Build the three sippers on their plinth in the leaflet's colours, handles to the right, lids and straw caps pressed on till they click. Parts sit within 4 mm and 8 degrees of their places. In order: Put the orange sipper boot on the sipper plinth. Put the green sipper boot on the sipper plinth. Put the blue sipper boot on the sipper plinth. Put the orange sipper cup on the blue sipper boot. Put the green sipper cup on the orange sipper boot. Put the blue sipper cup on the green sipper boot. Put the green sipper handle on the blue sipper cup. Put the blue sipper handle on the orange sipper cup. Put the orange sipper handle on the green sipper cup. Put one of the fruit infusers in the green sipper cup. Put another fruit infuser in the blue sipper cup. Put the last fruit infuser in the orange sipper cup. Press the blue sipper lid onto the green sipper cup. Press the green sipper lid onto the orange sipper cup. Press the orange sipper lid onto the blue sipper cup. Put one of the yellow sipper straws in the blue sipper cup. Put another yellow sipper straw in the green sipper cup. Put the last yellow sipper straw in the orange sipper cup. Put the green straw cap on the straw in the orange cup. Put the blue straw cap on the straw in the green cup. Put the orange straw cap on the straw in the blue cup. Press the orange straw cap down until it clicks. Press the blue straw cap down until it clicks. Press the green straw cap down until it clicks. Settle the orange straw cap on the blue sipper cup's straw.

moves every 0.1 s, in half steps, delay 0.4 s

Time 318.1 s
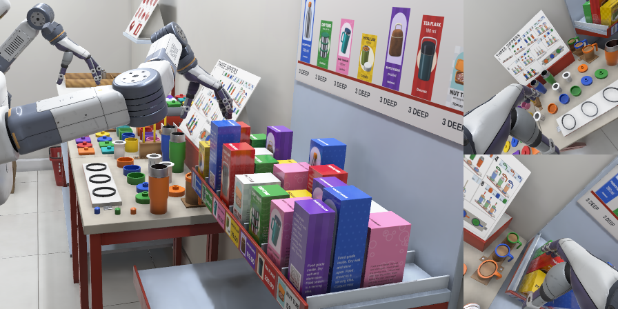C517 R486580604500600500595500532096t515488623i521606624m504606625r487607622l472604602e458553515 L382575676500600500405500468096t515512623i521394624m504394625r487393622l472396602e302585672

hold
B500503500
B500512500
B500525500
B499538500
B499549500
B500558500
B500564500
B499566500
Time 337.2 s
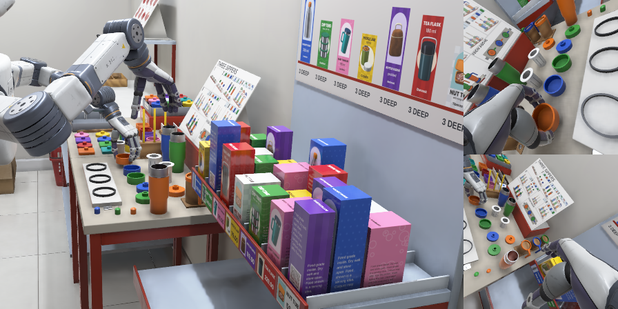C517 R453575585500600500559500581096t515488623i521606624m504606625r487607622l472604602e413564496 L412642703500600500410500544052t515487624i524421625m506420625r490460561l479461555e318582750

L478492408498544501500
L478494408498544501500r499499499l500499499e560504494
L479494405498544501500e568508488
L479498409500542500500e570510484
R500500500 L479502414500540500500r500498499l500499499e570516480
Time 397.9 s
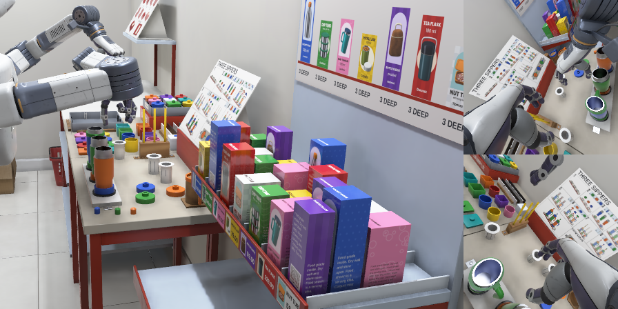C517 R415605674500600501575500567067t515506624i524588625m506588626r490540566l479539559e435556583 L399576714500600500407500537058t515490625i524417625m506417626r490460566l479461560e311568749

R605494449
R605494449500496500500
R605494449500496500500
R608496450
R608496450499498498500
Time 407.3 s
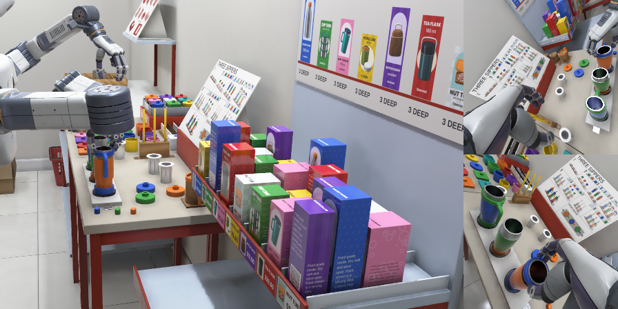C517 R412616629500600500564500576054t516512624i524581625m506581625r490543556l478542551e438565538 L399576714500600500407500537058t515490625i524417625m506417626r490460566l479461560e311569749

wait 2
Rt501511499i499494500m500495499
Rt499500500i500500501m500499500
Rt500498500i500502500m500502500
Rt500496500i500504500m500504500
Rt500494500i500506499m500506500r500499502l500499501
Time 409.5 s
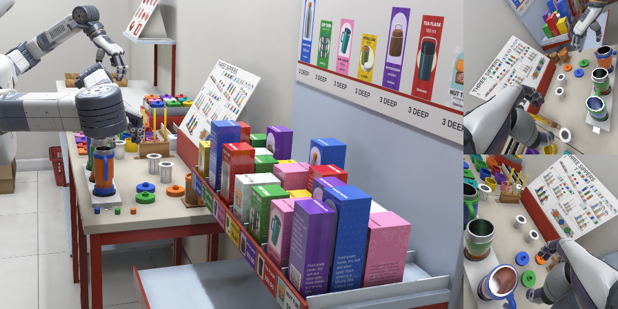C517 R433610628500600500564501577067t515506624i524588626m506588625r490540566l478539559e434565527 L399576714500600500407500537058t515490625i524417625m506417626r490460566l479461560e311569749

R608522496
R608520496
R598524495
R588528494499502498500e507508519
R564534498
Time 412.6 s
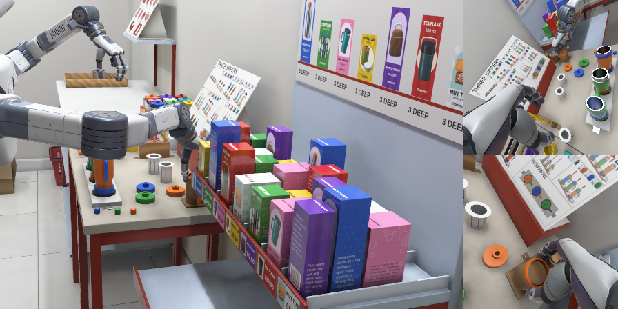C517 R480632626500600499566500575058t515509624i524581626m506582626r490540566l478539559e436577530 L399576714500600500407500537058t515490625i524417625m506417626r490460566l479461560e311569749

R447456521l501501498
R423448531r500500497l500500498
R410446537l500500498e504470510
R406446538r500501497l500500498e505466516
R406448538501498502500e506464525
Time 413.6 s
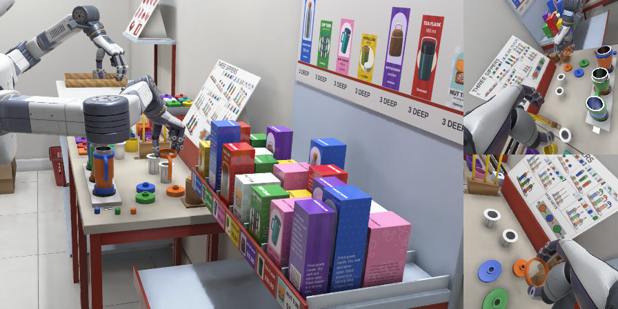C517 R453615637500600500565500576053t515512624i524580625m506581625r490541558l479540553e437568535 L399576714500600500407500537058t515490625i524417625m506417626r490460566l479461560e311569749

R404448539
R406448538500498500500e497450568
R402450540e493446572
R402456540e489448577
R404482539e490464579
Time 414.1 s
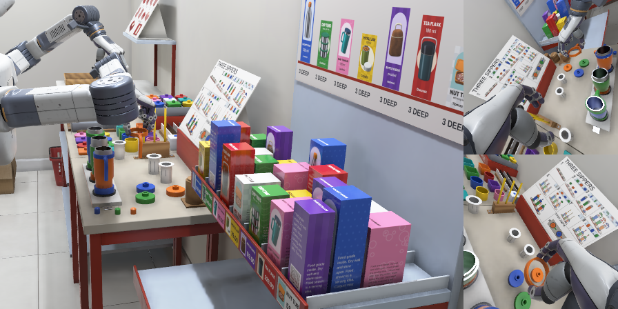C517 R432603645500600500565500576053t515512624i524580625m506581625r490542556l478541551e438561544 L399576714500600500407500537058t515490625i524417625m506417626r490460566l479461560e311569749

R413518535e490484579
R434552527
R465570515
R487568506501498502500
R497558499
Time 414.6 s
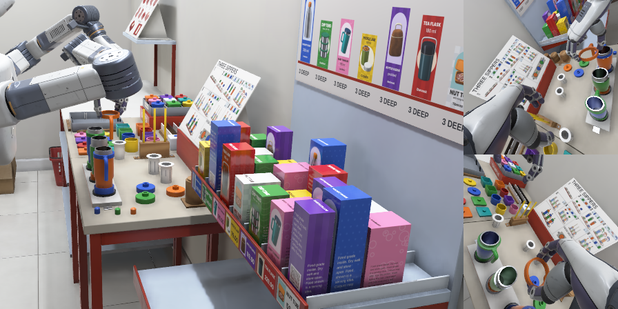C517 R409594655500600501565499576053t515512624i524580625m506581625r489542556l478541551e437550562 L399576714500600500407500537058t515490625i524417625m506417626r490460566l479461560e311569749

R501538497
R500518500
hold
hold
hold
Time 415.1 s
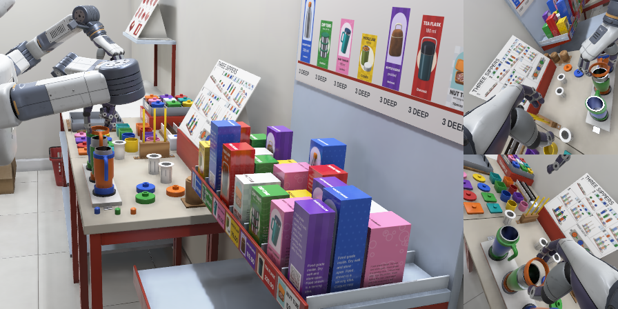C517 R402609657500600501564500577053t515512624i524580625m506581625r489542556l478541551e437555572 L399576714500600500407500537058t515490625i524417625m506417626r490460566l479461560e311569749

R503502505486500500500
R505506511472500501500
R503508512472500504500
R501506509481498507500
R501504502490500506500
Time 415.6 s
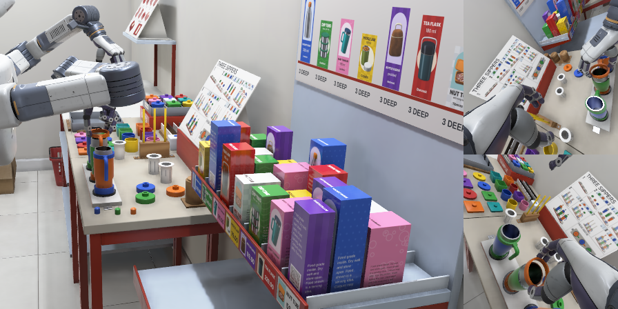C517 R402610658500600500564500577053t515512624i524580625m506581625r489542556l478541551e438557572 L399576714500600500407500537058t515490625i524417625m506417626r490460566l479461560e311569749

R501504497
R497504495
R494504494502500499500
R494502494504500495500
R497504495509500492500e500492493
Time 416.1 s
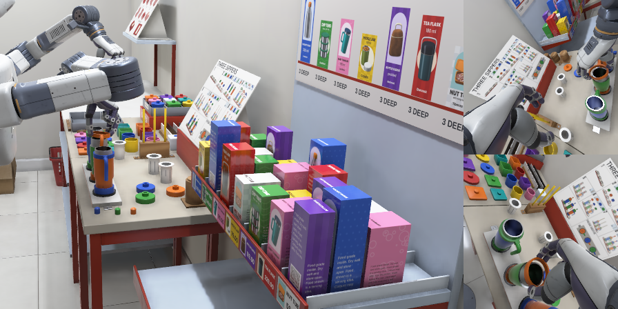C517 R403611659496599483564515576053t515512624i524580625m506581625r489542556l478541551e436555579 L399576714500600500407500537058t515490625i524417625m506417626r490460566l479461560e311569749

R498504497511500491500
R498506497511500491500
R499508498511500491500
R500508500510500494500
hold
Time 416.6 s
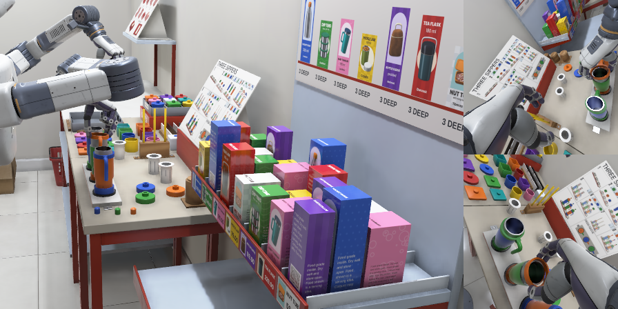C517 R402612658499599487564510576053t515512624i524580625m506581625r489542556l478541551e436555578 L399576714500600500407500537058t515490625i524417625m506417626r490460566l479461560e311569749

R500502500502500499500
hold
hold
R500508500
R500518500
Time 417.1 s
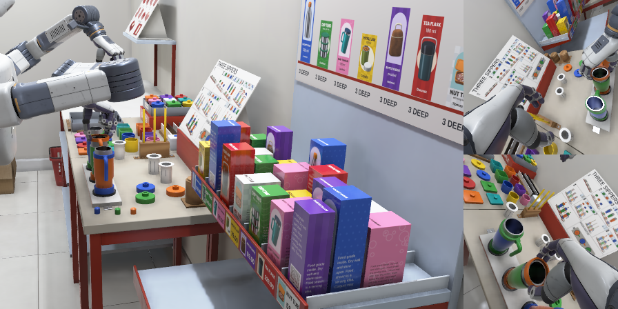C517 R402614658505600494565502576053t515512624i524580625m506581625r489542556l478541551e436555577 L399576714500600500407500537058t515490625i524417625m506417626r490460566l479461560e311569749

R500524500
R498522501
R500514500
hold
hold
R500500500
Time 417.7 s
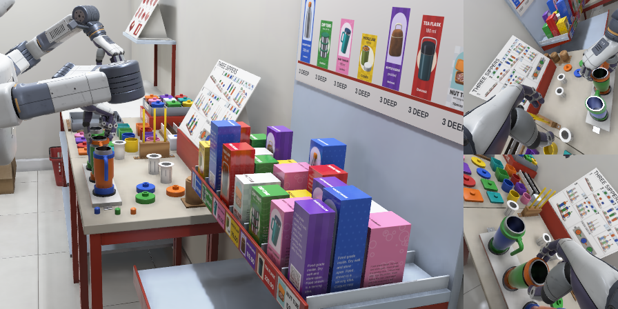C517 R402616658505600494564502576053t515512624i524580625m506581625r489542556l478541551e437557578 L399576714500600500407500537058t515490625i524417625m506417626r490460566l479461560e311569749

hold
Rt501511499i499495500m500494499
Rt500501500i500500501m500499500
Rt500498500i500502500m500502500
Rt500496500i500504500m500504500
Rt500494500i500507499m500507500r500499502l500499501
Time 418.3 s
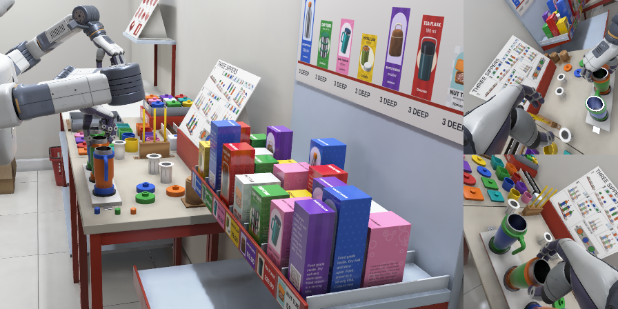C517 R402618658505600494564501576054t515512624i524580625m506581625r489542556l478541551e437558578 L399576714500600500407500537058t515490625i524417625m506417626r490460566l479461560e311569749

Rr501497503l500499504
Rt500498500i500503500m500503500r500499506l500499503
Rr500499504l501499505
R500484500t500501500r500500503l501500503
R500456500r500500502l500500503
R514436503r500500502l500500502
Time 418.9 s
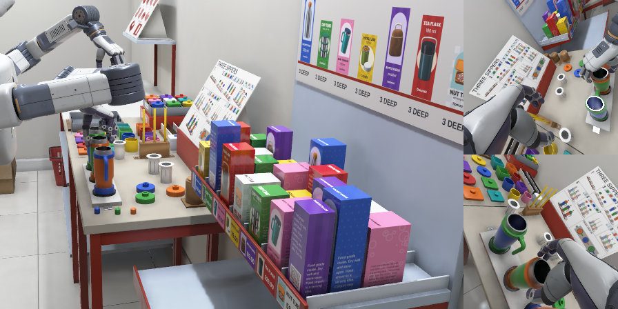C517 R402618658505600494564501576067t515505624i524587625m506588626r490541558l478541553e437558578 L399576714500600500407500537058t515490625i524417625m506417626r490460566l479461560e311569749

R539436509r500500502e499470472
R568460514503500501500r500500502e505488462
R592498518504500502500r500500502l501500501e509512461
R600530520504502502500m500499500
R603544521504502502500l501499501
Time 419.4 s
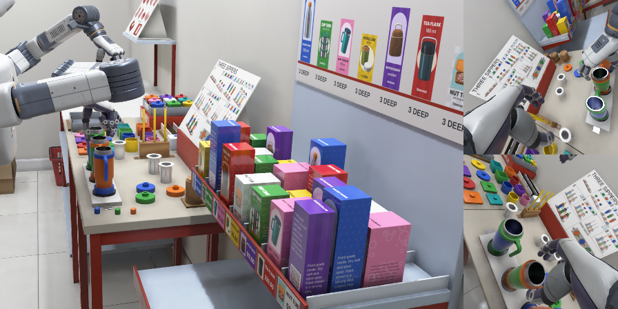C517 R403610658505600494564501577068t515506624i524588625m506588626r490540564l478540558e436553575 L399576714500600500407500537058t515490625i524417625m506417626r490460566l479461560e311569749

R601546522504502502500
R598548521504500502500
R598548521504502502500e506538491
R598548521504502502500e505534492
R592548518e503534498
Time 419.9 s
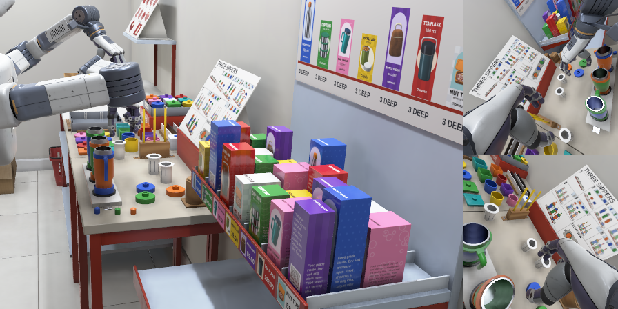C517 R423611662503600496565501576067t515506624i524588625m506588626r490540566l479539559e438558569 L399576714500600500407500537058t515490625i524417625m506417626r490460566l479461560e311569749

R577548518503500501500e502534503
R555548513503500501500
R530546507
R511536503
hold
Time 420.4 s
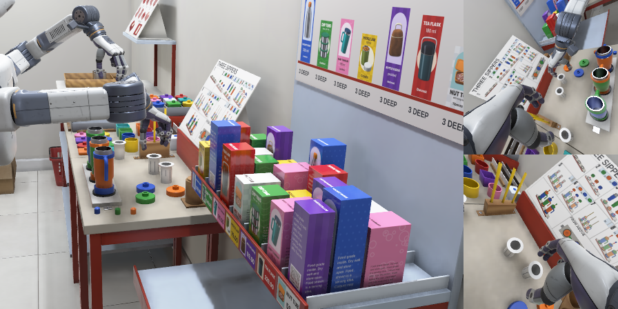C517 R446622667501600498566501575067t515506624i524588625m506588626r490540566l479539560e440567567 L399576714500600500407500537058t515490625i524417625m506417626r490460566l479461560e311569749

R500506500502502499500
hold
hold
R500510500t500505500i500495500m500495500
R498520501502500499500
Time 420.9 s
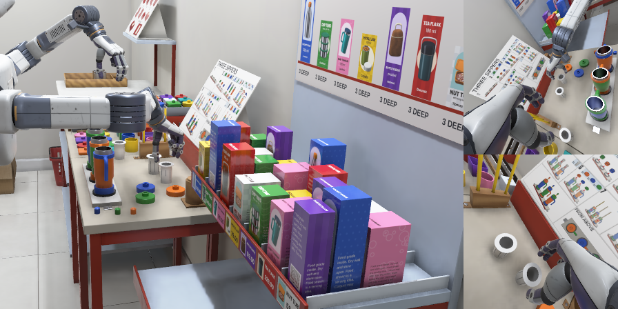C517 R454632669500600499566500575067t515506624i524588625m506588626r490540566l479539560e440573568 L399576714500600500407500537058t515490625i524417625m506417626r490460566l479461560e311569749

R498526501t500502500i500499500m500499500
R498524501t500507500i499497500m500497499r500500499l500500499
R500516500t500501500i499500500m500499500r500501500l500501500
Rt500505500i500496500m500496500r500500499l500500499
Rt500498500i501500500m500501500r500500501l500500501
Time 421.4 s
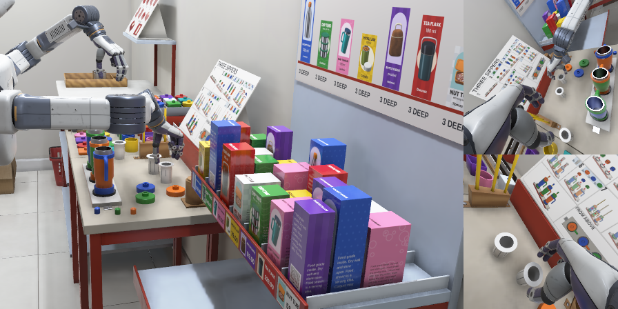C517 R454634669501600500566499575060t515509624i524584625m506584626r490540566l479539560e440574568 L399576714500600500407500537058t515490625i524417625m506417626r490460566l479461560e311569749

hold
Ri500501500
Rt500505500i500495500m500495500
Rt500505500m500495500
Rt500505500i500495500m500495500l500500499
Rt500504500i500495500m500495500
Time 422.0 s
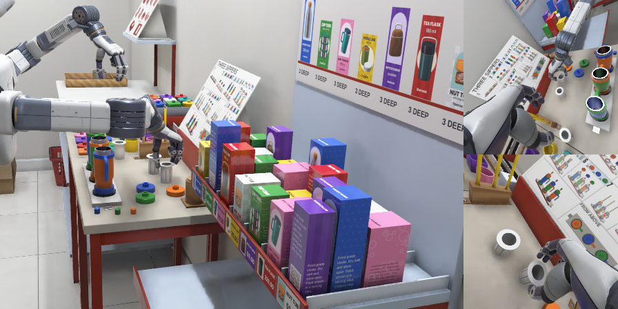C517 R453637669501600501566499575056t515511624i524583625m506583625r490540566l479539560e440577568 L399576714500600500407500537058t515490625i524417625m506417626r490460566l479461560e311569749

Rt500504500i500495500m500495500
Rt500499500i500494500m501500500
Rt500503500i499499500m500499500r500500499
Rt500505499m500499499r500500497l500500498
R500484500t501507499i499499499m500497499
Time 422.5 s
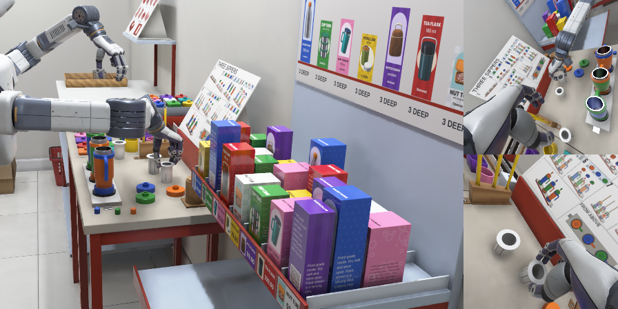C517 R453637669501600501566499575045t515516624i524576626m506577625r490540566l479539559e440577568 L399576714500600500407500537058t515490625i524417625m506417626r490460566l479461560e311569749

R500456500r500500497l501500497
R500424500t500504500l501501498e500454493
R499402498e499440494
R489392497r500501498
R474394495
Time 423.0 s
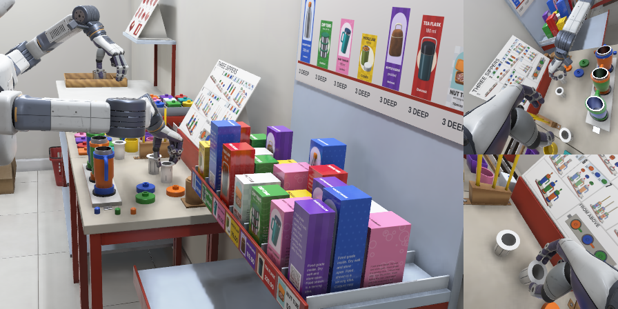C517 R453634669501600501566499575044t515517624i524575625m506577625r490540563l479539557e440575568 L399576714500600500407500537058t515490625i524417625m506417626r490460566l479461560e311569749

R453404492
R432418486t500503499i500498500m500498500l500500499e492446491
R415436480t500502499i500498500e492452491
R420456481t500504501i500497501m500496501r500499505l500499504e492462495
R453480489t500503501i500497501
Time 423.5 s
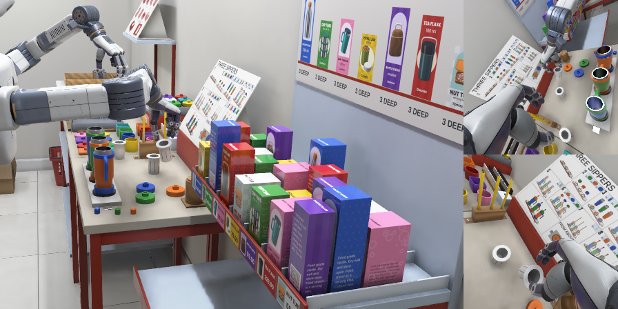C517 R450612669501600501566499575040t515519624i523573625m506574625r490541561l479540556e440564566 L399576714500600500407500537058t515490625i524417625m506417626r490460566l479461560e311569749

R486496497t500503500i500496500m500496500
Rt500505500i500494500m500495500
R503500501500500500500t500505500i500494500m500495500
R500500500i500495500m500495500
Rt500504500i500494500m500495500
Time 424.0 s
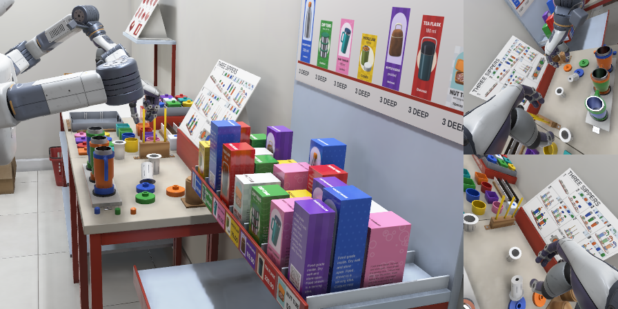C517 R435600665501600501566499575030t515524624i523569626m506570625r490540566l479539559e438554565 L399576714500600500407500537058t515490625i524417625m506417626r490460566l479461560e311569749

Rt500504500i500494500m500495500
Rt500505500i500494500m500495500
Rt500505500i500494500m500495500
Rt499505500i500494500m500495500
Rt499505500i500494500m500495500
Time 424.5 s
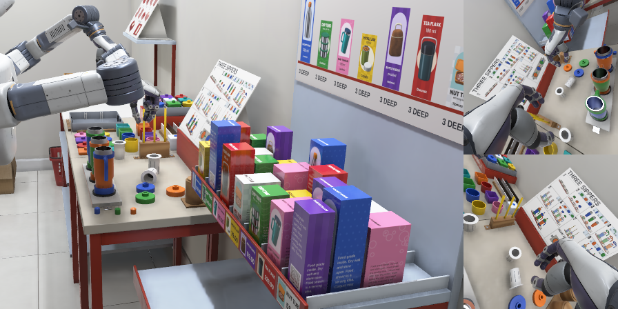C517 R435600665501600501566498575017t515530625i523561626m506562625r490540566l479539559e438554565 L399576714500600500407500537058t515490625i524417625m506417626r490460566l479461560e311569749

Rt500505500m500494500
R502500499501504502500t500492500i500512499m500510500
R505502497506514506500t500478500i500523500m500521500
R508510495508522509500t500476500i501525500m500522500
R510524494512528511500i500518500m500516500
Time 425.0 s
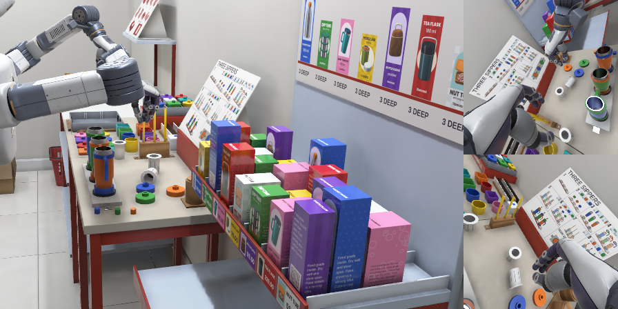C517 R435600665501600501566499575001t515537625i524552626m506555626r490540566l479539559e438554565 L399576714500600500407500537058t515490625i524417625m506417626r490460566l479461560e311569749

R510538494512532511500
R510546494513534513500
R510548494512534511500
R510550494513534513500
R510550494513532513500e504530495
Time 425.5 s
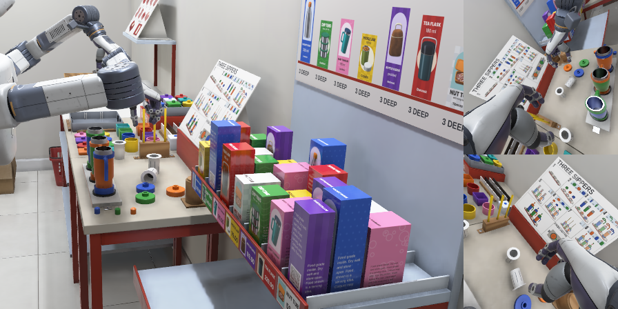C517 R437603665496600507577499564049t515514625i524578626m506578626r490540566l479539559e439556564 L399576714500600500407500537058t515490625i524417625m506417626r490460566l479461560e311569749

R512548493513532513500
R510548494512532511500
R507548493510534513500
R508548495513534513500
R510548494513534513500
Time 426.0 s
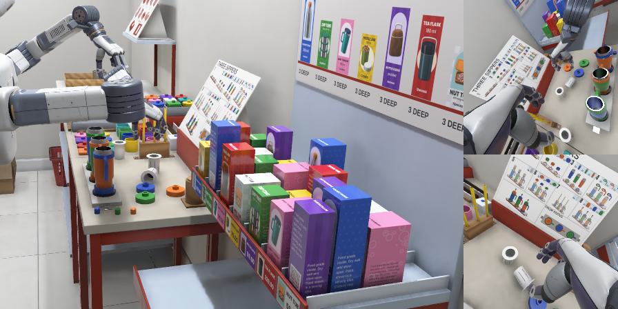C517 R439615663488597520592503540052t515513625i524580626m506580626r490540566l479539559e440565562 L399576714500600500407500537058t515490625i524417625m506417626r490460566l479461560e311569749

R509550492512532511500
R507548493512532511500
R508548495512528511500e498536497
R507544496508524509500e498526501
R505538497506516506500
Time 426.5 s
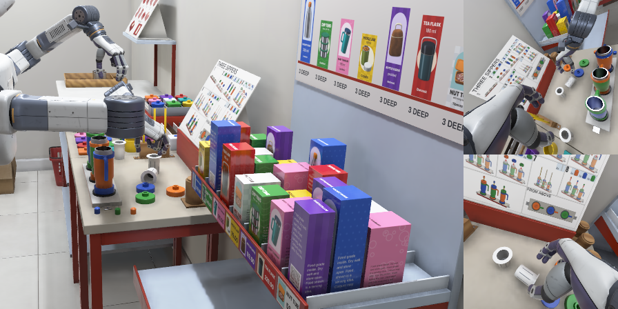C517 R441626662486593533599510514052t515513625i524580626m506580626r490540566l479539559e441574561 L399576714500600500407500537058t515490625i524417625m506417626r490460566l479461560e311568749

R502522499502508503500
hold
hold
hold
R499512506
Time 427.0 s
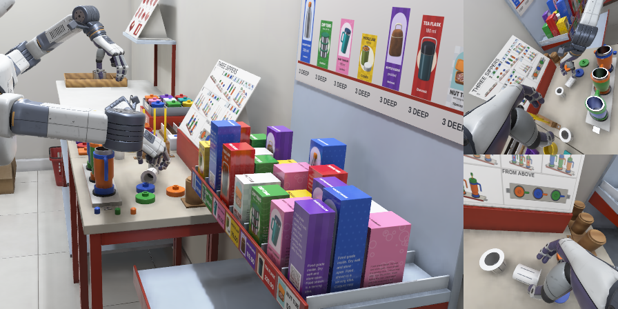C517 R442636662487589543598517495052t515513625i524580626m506580626r490540566l479539559e440582561 L399576714500600500407500537058t515490625i524417625m506417626r490460566l479461560e311569749

R496526512
R496538517
R494538518
R496536517
R497530514
R498520508
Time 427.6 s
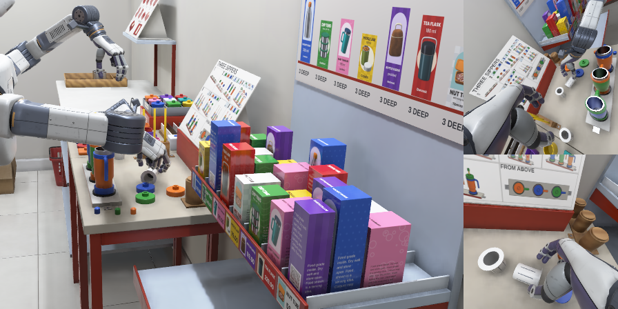C517 R442639662486589543598518495052t515513625i524580626m506580626r490540566l479539559e440584562 L399576714500600500407500537058t515490625i524417625m506417626r490460566l479461560e311569749

hold
hold
hold
Rt500506500i500494500m500494500
hold
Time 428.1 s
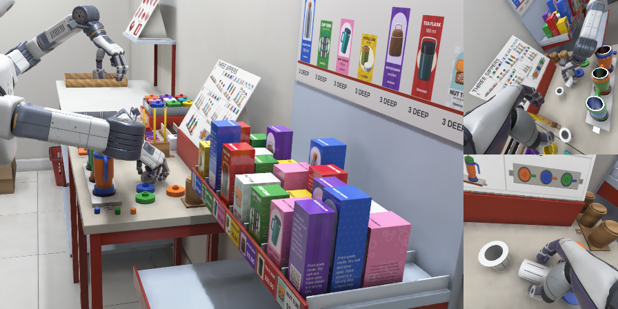C517 R441647666486589543598518495052t515513625i524580626m506580626r490540566l479539559e439589566 L399576714500600500407500537058t515490625i524417625m506417626r490460566l479461560e311569749

Rt500506500i500494500m500494500
Rt500505500i500493500m500494500
Rt500505500i500493500m500494500
Rt500505500i500492500m500494500
Rt500501499i500497499m500498499
Rt500507498i500496498m500497498r500500499
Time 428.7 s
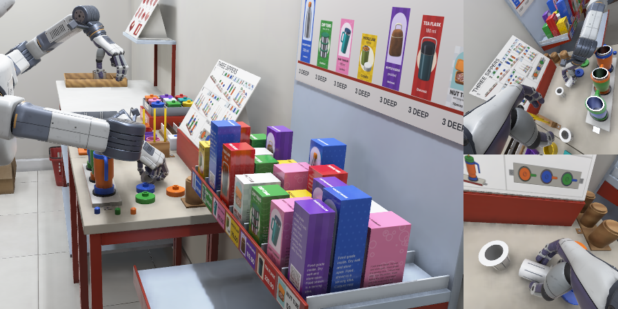C517 R441647666486589543598518495039t515519625i524574626m506573626r490540566l479539559e439589566 L399576714500600500407500537058t515490625i524417625m506417626r490460566l479461560e311569749

Rt501514497i499495498m500495498r500500497l500500497
Rt502517497i499493499m500493498l501500497
R500488500499500498500i499493499r500500497
R501468502492496495500i499492498r500500497l501501498e504470510
R504456502485490491500t501514497l500500498e504456518
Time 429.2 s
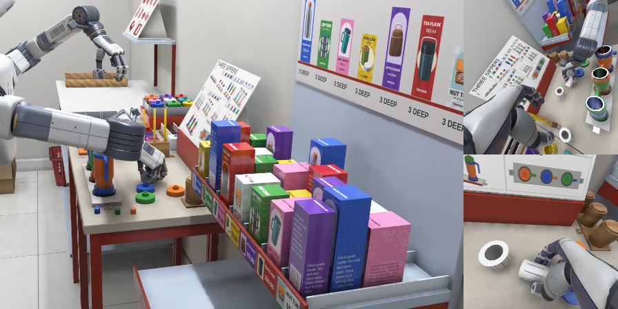C517 R441647666486589543598518495033t515520624i524568625m507569625r490540565l479539559e439589566 L399576714500600500407500537058t515490625i524417625m506417626r490460566l479461560e311569749

R508462505475484487500r500500497l500500498e503448531
R512476504469482484500r500500497l500500498
R519484504466480483500
R521490503466480483500r500501498l500501498
R524492504468478482500
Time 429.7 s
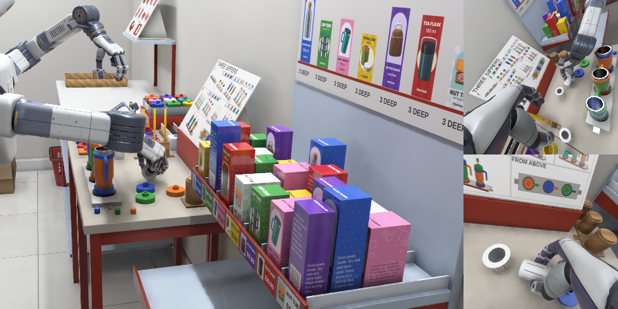C517 R442641666489593534599512499032t515522624i524568626m507569625r490540560l479539555e439583569 L399576714500600500407500537058t515490625i524417625m506417626r490460566l479461560e311569749

R524494504468478482500
R524496504467480481500r499501499l500501499
R521498503465480482500e487470543
R521500503467480481500
R523500502468478482500r500501499
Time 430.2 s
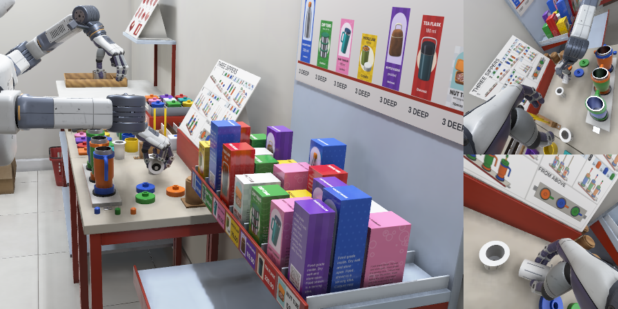C517 R448638666499600506599500515032t515522624i524568626m507569625r491541558l479541552e438575578 L399576714500600500407500537058t515490625i524417625m506417626r490460566l479461560e311569749

R523500502468478482500
R523498502468480482500
R523500502468480482500
R521500503468480482500e489504528
R521500503467478481500e494528520
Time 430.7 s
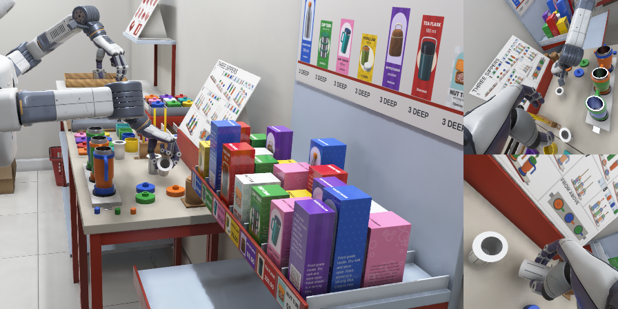C517 R453638666514597482595492532032t515522624i524568626m507569625r490542556l478541551e436570586 L399576714500600500407500537058t515490625i524417625m506417626r490460566l479461560e312569750

R522502501467478481500e497542514
R522504501468478482500e496544512 Le500500500
R522506501468480482500e495544510
R522506501468480482500e495544510
R519510500468480482500e493544507 Le499500498
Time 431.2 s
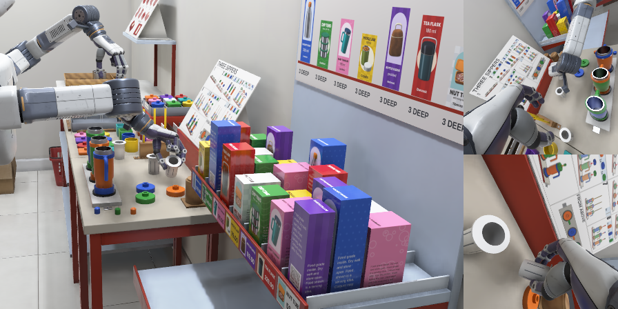C517 R459637666533586461586490550032t515522624i524568626m507569625r490542556l478541551e433570593 L399576714500600500407500537058t515490625i524417625m506417626r490460566l479461560e311568749

R519512500467478481500e493546504
R514518500468480482500e492542505
R509526499472482485500e492544505
R504522500482488490500e494534501
hold
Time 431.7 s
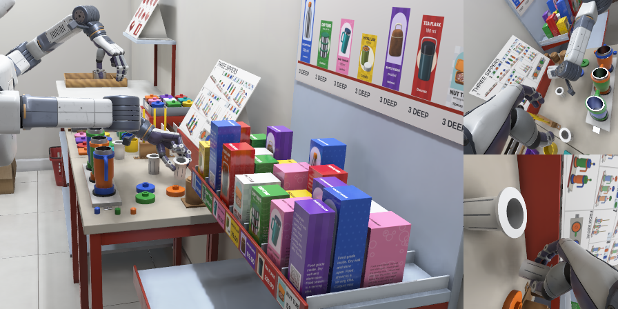C517 R465638665552567447575495566032t515522624i524568626m507569625r490542556l478541551e432581595 L399576714500600500407500537058t515490625i524417625m506417626r490460566l479461560e312569750

R500504500499498498500
hold
hold
hold
R500504500
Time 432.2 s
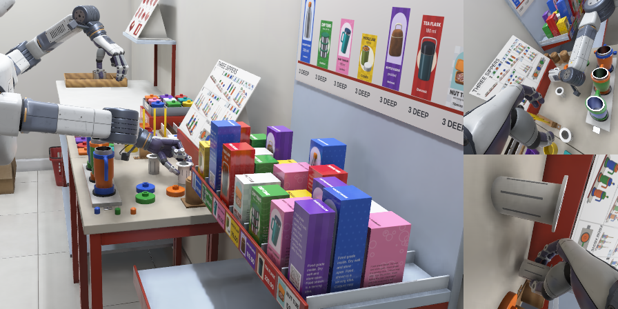C517 R467642665563552443567500574032t515522624i524568626m507569625r490542556l478541551e430589596 L399576714500600500407500537058t515490625i524417625m506417626r490460566l479461560e311569749

R500508500e497518499
R500512500e496524498
R500512500e495528496
R502510499e497522495
R501510497e496524498
hold
R500504500
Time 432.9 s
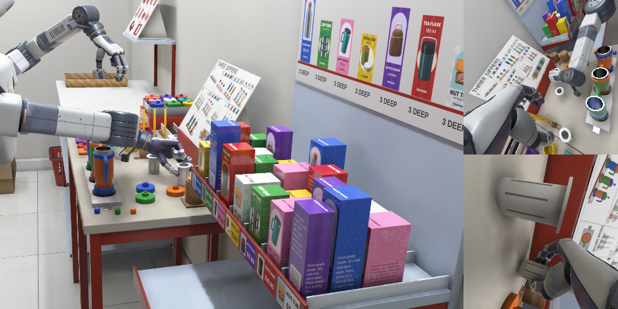C517 R467643665563552443567500574032t515522624i524568626m507569625r490542556l478541551e430593596 L399576714500600500407500537058t515490625i524417625m506417626r490460566l479461560e311569749

R500500500
hold
hold
hold
hold
hold
